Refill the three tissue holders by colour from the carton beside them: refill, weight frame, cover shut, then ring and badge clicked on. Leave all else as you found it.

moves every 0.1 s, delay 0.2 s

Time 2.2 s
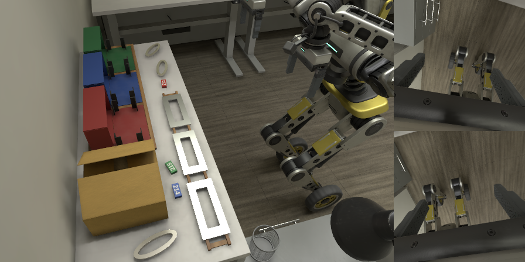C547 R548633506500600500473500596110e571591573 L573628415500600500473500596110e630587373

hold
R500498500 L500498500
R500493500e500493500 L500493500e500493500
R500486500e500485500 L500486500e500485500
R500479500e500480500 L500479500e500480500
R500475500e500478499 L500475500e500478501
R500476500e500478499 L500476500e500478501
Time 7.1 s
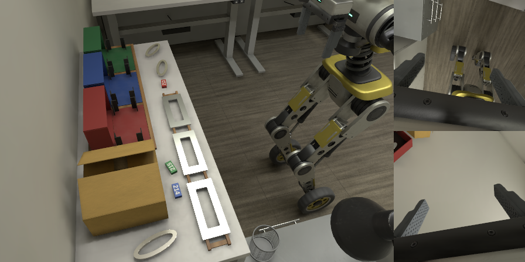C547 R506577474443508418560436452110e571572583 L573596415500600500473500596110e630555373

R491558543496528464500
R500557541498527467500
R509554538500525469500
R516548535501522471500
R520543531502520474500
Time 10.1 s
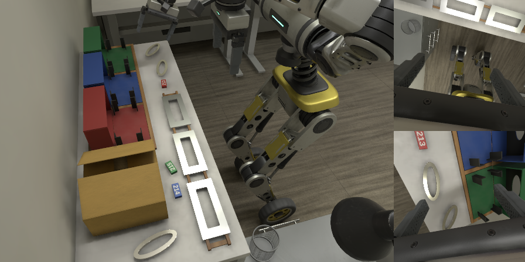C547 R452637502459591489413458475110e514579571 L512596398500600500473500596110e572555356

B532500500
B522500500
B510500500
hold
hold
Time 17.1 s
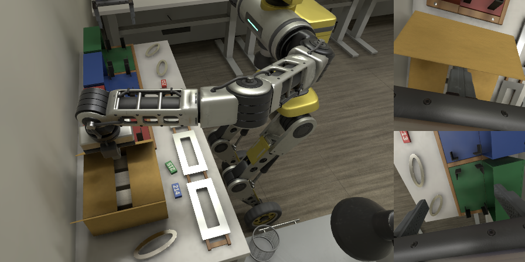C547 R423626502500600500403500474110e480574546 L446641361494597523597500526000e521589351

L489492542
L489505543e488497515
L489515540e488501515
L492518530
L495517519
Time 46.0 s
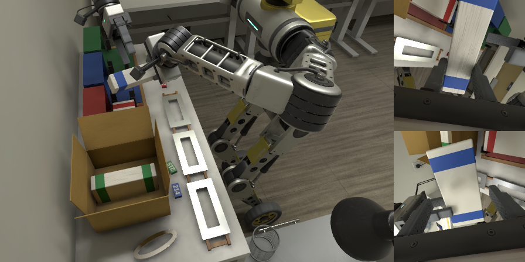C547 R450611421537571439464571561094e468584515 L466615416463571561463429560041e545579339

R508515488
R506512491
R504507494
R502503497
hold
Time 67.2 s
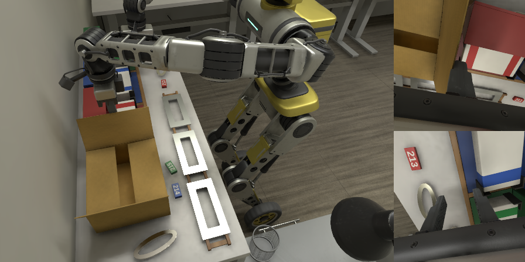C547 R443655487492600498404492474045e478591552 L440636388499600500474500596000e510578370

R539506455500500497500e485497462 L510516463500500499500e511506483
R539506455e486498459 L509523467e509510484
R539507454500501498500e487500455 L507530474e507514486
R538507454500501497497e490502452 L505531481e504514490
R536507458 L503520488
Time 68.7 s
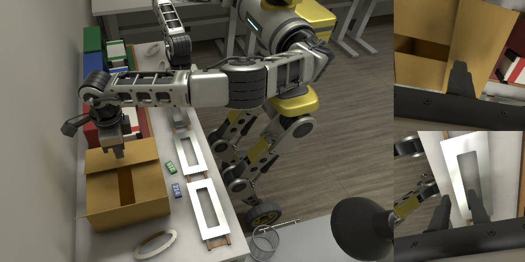C547 R485665438500600500403500474030e466594506 L447645361500600500474500596000e519582356

R501518500 L508479470500500502500
R501519500 L512478454499500503500e518493486
R501515500 L515480444499500503500e519494486
R500511500 L515481442499500504500e518497487
R500506500 L515483440499500504500
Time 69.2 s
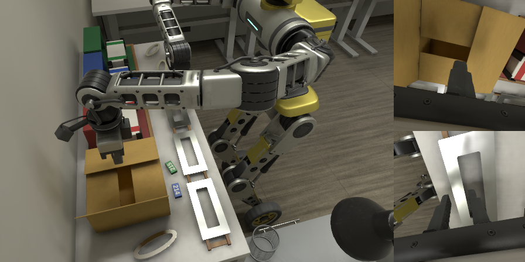C547 R485672439501600500404501473030e466598506 L451636348497600499474500596000e524580351

R500502500500500500470 L515485442499500504500
L513492452499500503500
L510500464
L505512478
L502522491
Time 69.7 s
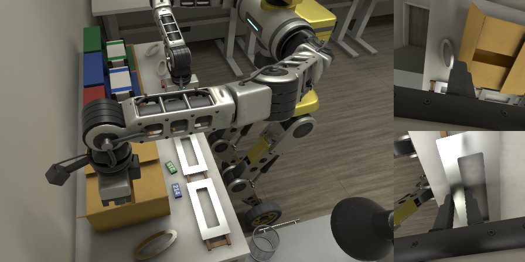C547 R485675439500600500404500473019e466600505 L459628316490599498474499597000e530582346

L500526497
L499523502e504505496
L497510510
L495496519
L492489530
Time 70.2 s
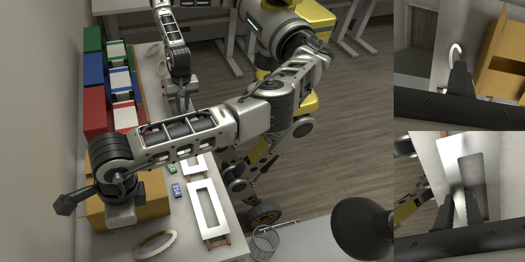C547 R485675439501600500404501473019e466600505 L460638312490600498474500597000e531586345

L491488538
L490494542
L490503542501500499500e494493506
L490515539501500497500e489497509
L490523535501500497500
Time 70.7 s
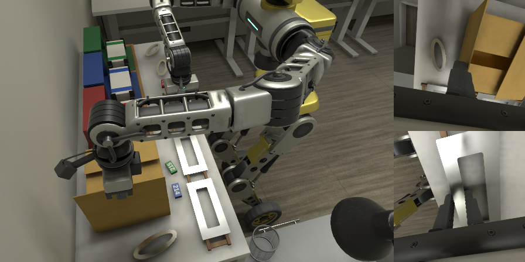C547 R485675439500600500404500473019e466600505 L456635329490599497474500597000e532582345

L492530528501500497500
L495532520501500498500
L497521512501500498500
L498505507
L499490503
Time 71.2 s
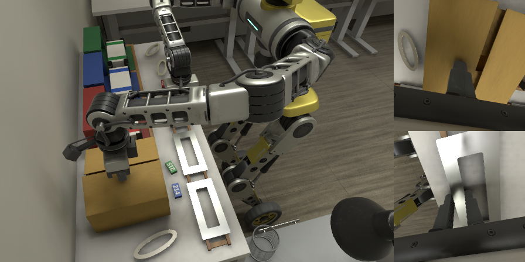C547 R485675439500600500404501473019e466600505 L451648346495600499474500596000e526584349

L500483500
L500488500
L500496500
hold
hold
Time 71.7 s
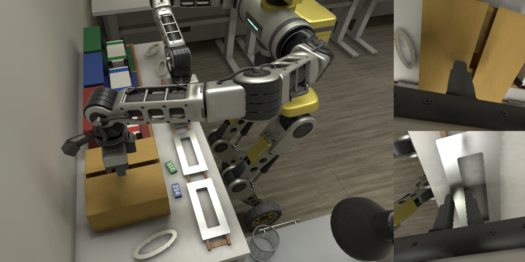C547 R485675439500600500404501473019e466600505 L451645348496600499474500596000e525583350

R500490500 L502491502
R499479501e500485503 L506483505500502500510e506488499
R494473504 L514484511500507500507
R486472508 L521491518500513499500
R473476515 L527500525499522499500
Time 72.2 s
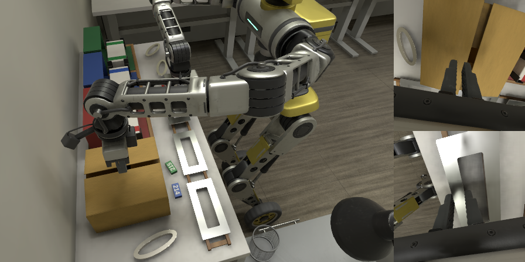C547 R484669439500600500404500473019e466597506 L453640350496600499476500597010e526581349

R461481522 L532507529499529499515
R455487526 L533511529500532499500e521500488
R452491528 L531513528500534499514e517501491
R450493528 L530513527499535499500e514503492
R450494529 L530512527499534498505e511505493
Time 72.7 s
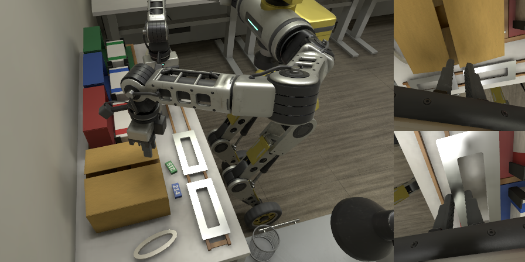C547 R465658450501600500404501473019e467592519 L469642364497600500525501597027e538579343

R451495528 L530512527500534498500e510505494
R453496527 L531514527500534498500e508505495
R459499524 L531516527500533499500e506505496
R467503519 L531518528501532499500e504504497
R479507512 L528523525501527499500e500507498
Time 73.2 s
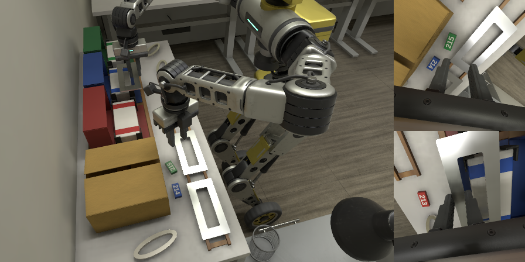C547 R439656465501600500404501474019e468592530 L486650379499600499580501560031e544581339

R488509506 L523526520500520499500
R495507502500499500500 L514525513500511499500
L506522506500504500500
L502513502
hold
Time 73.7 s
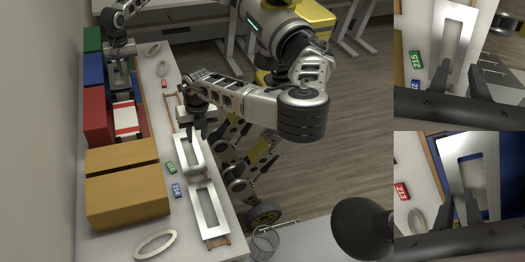C547 R430659470501600500404501473019e468595530 L498662390500600500597500526031e543585338

hold
hold
L500500499
hold
R500499500
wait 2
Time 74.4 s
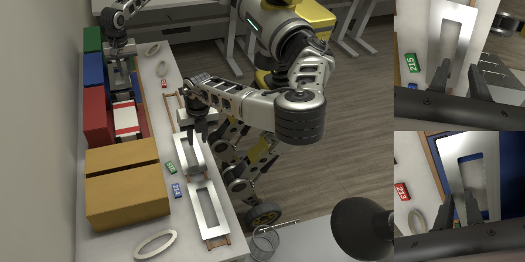C547 R430659470501600500404501473019e468595530 L498665390500600500597500526031e542586338

hold
R501505501 L500507501
R501510502500501501500 L500515501
R500512501 L500519501500500499500
R500509500 L500518501
R500505500 L501515500
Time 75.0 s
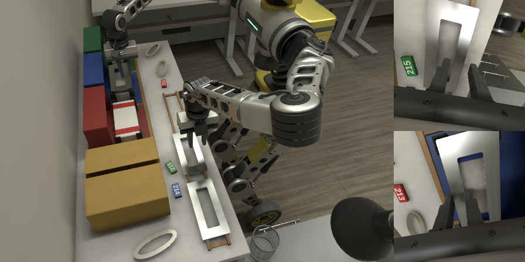C547 R430662470500600500404500473019e468596531 L498669390500600500597500526031e541588338

L501511500
L500506500
hold
hold
L500500500501500500468
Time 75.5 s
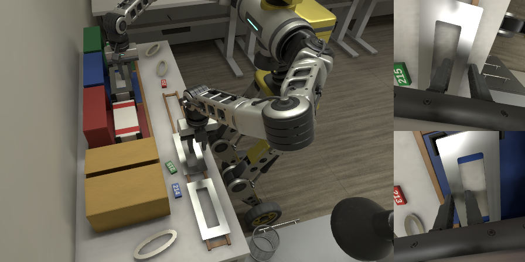C547 R430664470500600500404500473019e468597531 L498675390501600500597499526031e539591339

hold
hold
hold
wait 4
R500500500500500500510 L500489500
R500500500500500500508 L500477500e507486499
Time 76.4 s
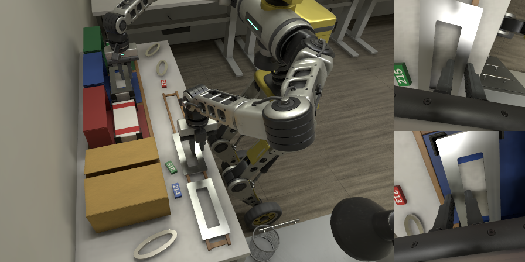C547 R430664470500600500404500473019e468597531 L498675390501600500597499526019e539591339

R501500500 L499463501
R501498500 L497454502
R500489500 L491454504499500500500
R499477500500500500507e501487500 L484459508
R494467500e501481497 L475469513500500500500
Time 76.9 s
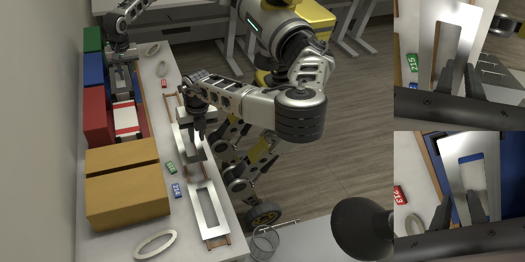C547 R431663470500600500404500474027e468597531 L497660391500600501597499526019e543584338

R488461499500500502537 L466480518
R475467498499500506500 L457492522
R463478498498500509524 L451500525e458497532
R455489498497500511500 L449504527e458501536
R453497498497500511500 L448506527e460506538
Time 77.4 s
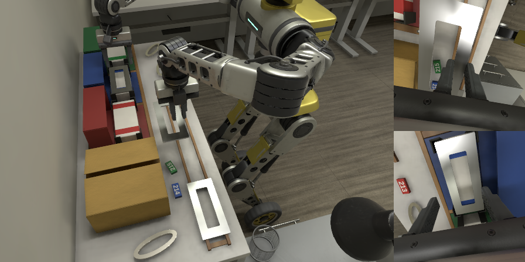C547 R422645470494600499404494474085e468589528 L479645400501600500597499526019e525577352

R464507499498500508500 L448508527e463511540
R477514499499500505500 L450511525e466514542
R488518500 L459516521e473517537
R496517499500500501490 L470521516500500501500e481518529
R506507501 L482522508
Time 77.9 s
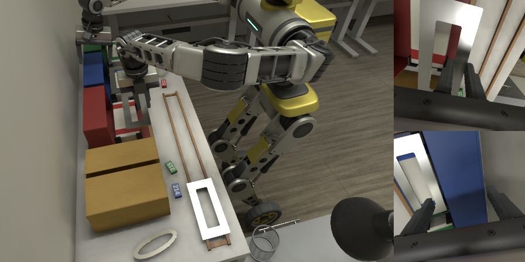C547 R404646469481598495406480474088e467591522 L453649414501600500597499526019e509581370

R516496504500500501500 L492519503
R521494507498500506500 L498511500
R521497507497500512500 L500504500
R521500507495500518500
R522503506494500522500e515498539
